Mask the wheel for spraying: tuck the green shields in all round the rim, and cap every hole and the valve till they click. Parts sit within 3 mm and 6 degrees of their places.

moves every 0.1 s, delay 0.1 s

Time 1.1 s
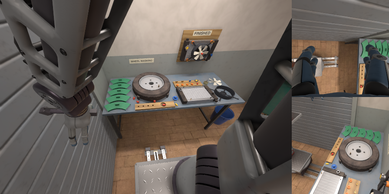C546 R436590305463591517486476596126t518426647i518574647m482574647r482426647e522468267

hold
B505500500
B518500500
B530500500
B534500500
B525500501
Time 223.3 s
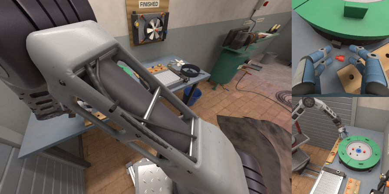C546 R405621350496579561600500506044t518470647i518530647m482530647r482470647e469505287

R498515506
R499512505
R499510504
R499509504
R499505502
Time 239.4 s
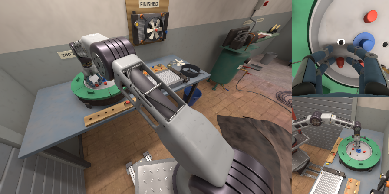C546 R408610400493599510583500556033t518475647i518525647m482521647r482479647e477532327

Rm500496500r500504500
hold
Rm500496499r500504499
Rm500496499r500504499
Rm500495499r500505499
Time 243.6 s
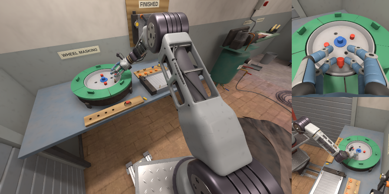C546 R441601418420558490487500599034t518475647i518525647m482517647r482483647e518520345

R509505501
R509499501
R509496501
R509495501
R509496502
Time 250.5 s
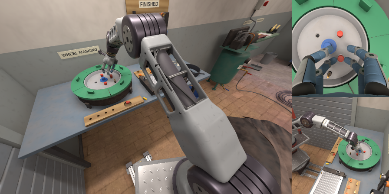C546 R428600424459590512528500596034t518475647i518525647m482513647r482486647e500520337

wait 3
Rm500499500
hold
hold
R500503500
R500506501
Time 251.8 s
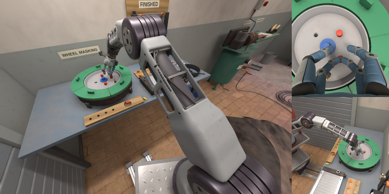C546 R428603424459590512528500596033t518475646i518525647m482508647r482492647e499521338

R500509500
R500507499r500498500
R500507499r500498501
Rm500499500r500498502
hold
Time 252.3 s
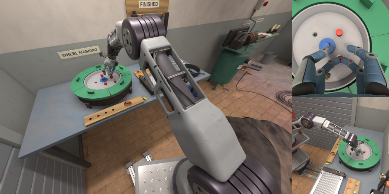C546 R428604424459590512528500596033t518475646i518525647m482509646r482492645e499521338

hold
R499507499
R499509499
R499511499
R499513499
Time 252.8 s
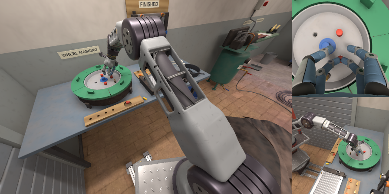C546 R428604424459590512528500596033t518475646i518525647m482508646r482492646e499521338

R499515499m500499502r500499502
R500517500r500499503
R500517500m500499503
R500518500m500500503r500499503
Rm500501503
R499519499m500503502r500500502
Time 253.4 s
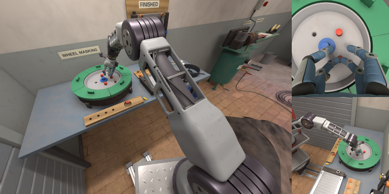C546 R428605425459590513529499596033t518475646i518525647m482506647r482491647e499522338

R499519499499500500500
hold
hold
R499511499
R499504500
R500497500
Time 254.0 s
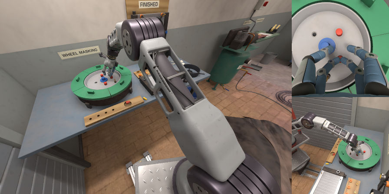C546 R428605424460591512529500596033t518475646i518525647m482507647r482492647e499522338

R500491500m500501498r500499498
R500490500m500501497
Rm500500498r500500498
hold
Rm500500501
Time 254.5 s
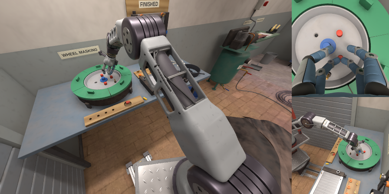C546 R428602424459591512529500596033t518475646i518525647m482509646r482492646e499521338

R500499500
R503495496500499499500
R508490490500498498500
R517488480501495496500
R525489471502493494500
R532490463502491492500
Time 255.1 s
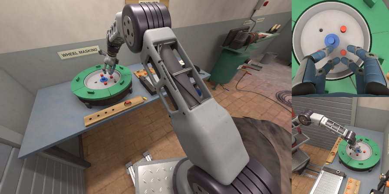C546 R433598418462592511524498597033t518475646i518525647m482508647r482492646e501515334

R536492458502490491500
R540495455503489490500
R541497455503489490500
R541500455503489490500
R541501455504489491500
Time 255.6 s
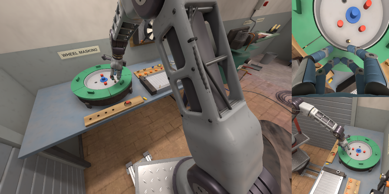C546 R453596396475596511505490599033t518475646i518525647m482508647r482492646e510493319

R541501455505489491500
R540503455505488491500
R538511457506487490500
R533520461507485490500
R518534475507485490500
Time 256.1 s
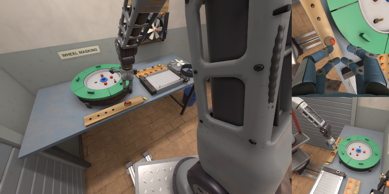C546 R474599373488598517480481596033t518475646i518525647m482508647r482492646e519479301

R503544491507487492500
R493544501506490494500
R491535504505492496500
R493525504503495497500
R495516503502497498500
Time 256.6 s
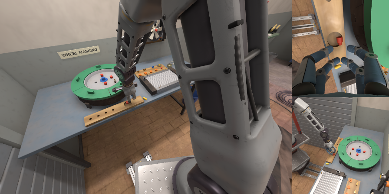C546 R474619370495596526458474587033t518475646i518525647m482508647r482492646e511484306

R498507501
hold
hold
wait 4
R501499501
hold
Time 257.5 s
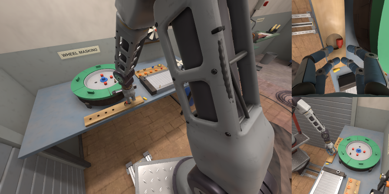C546 R474621370496596527457474587033t518475646i518525647m482508647r482492646e510485307

hold
hold
Rt500489500i500483499m500515499r500515490
Ri500482498m500515500r500515491
Ri500482498m500516500r500513491
Ri500490498m500514500r500508491
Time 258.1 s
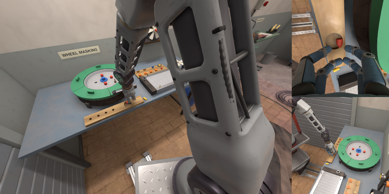C546 R474621370496596527457474587031t518468647i518514646m482517646r482502640e510485307

Rr500506492
Rm500506500
hold
hold
hold
R496506503501499500500
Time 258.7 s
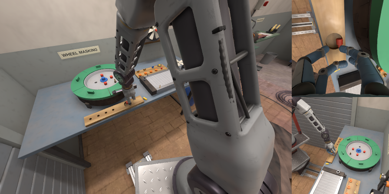C546 R474621370496596527457474587024t518464646i518505644m482531646r482511630e510485307

R493511507502498501500
R493514509
R495512508
R497510506
R499508503
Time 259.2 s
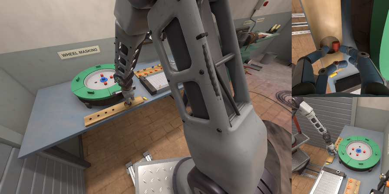C546 R471626373495596529456472585024t518464646i518505644m482531646r482511630e507489311

R499505501
R500504500
R500502500
hold
hold
Rt500504501
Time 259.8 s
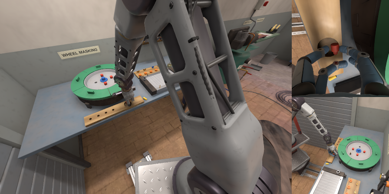C546 R471628374494596529456472585024t518464646i518505644m482531646r482511630e506491313

Rt500503501
Rt500503501
Rt500504501
Rt500505500
Rt500505500
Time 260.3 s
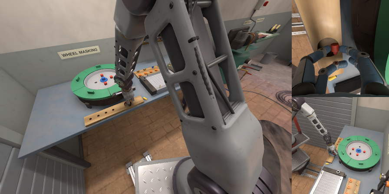C546 R471628374494596529456472585019t518469648i518505644m482531646r482511630e506491313

Rt500506500
Ri500499500
hold
hold
hold
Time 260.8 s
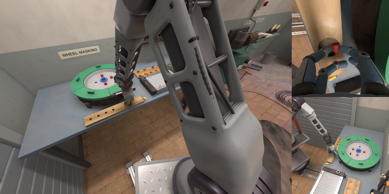C546 R471628374494596529456472585017t518472648i518506645m482531646r482511630e506491313

R500502500
R501503499
R501504498
R501504498t500502499
R501504498
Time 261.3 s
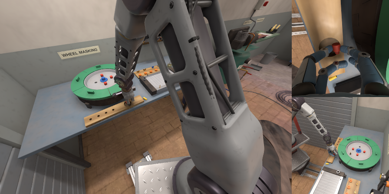C546 R471628374494596529456471585017t518473648i518507645m482531646r482511630e506491313

hold
Rt500501500
Rt500502500
Ri500497499
Rt500503500i500498500
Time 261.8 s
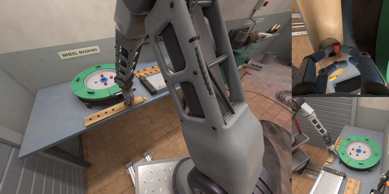C546 R471628374494595529456471585017t518474648i518507645m482531646r482511630e506490313

R501503499
R501501499i500498500
R500499500
R500496500
R500494499
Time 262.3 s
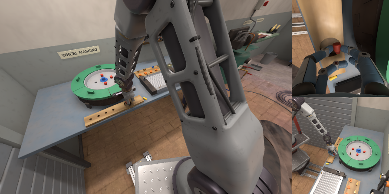C546 R471628374494596529456472585017t518475648i518508645m482531646r482511630e506490312

R501493498
R502493497
R502492496i500499500
R502493496
R502495497
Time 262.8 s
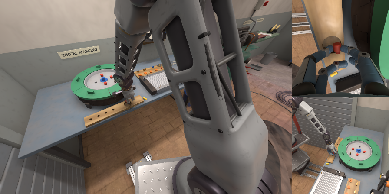C546 R472624372494596529456472585017t518475648i518508646m482531646r482511630e508487309

R501497499
R500498500
hold
hold
hold
R506500502
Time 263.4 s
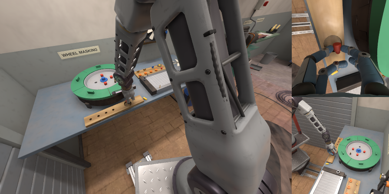C546 R472623372495596529456472585017t518475648i518508646m482531646r482511630e508487309

R513500505
R520500507
R522501508
R522501508
R519502508
